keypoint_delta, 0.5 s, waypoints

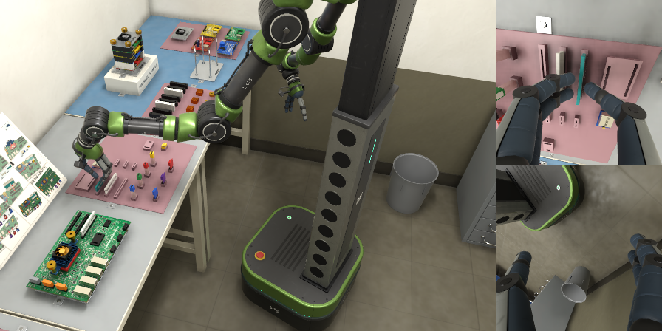R 255 1319 1712, 11 95 -29, -44 31 84, 126, tips 0 -75 146, 12 74 147, -12 74 147. L -469 1092 1067, 12 99 -3, -96 12 24, 12, tips 0 15 145, 12 -14 146, -12 -14 147. Base. Camera 2000, 1 70 72, 100 -2 0

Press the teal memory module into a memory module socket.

R500500500i500500500m500500500 L500514501505499500496500502t500497500i500503500m500504500 B500500500
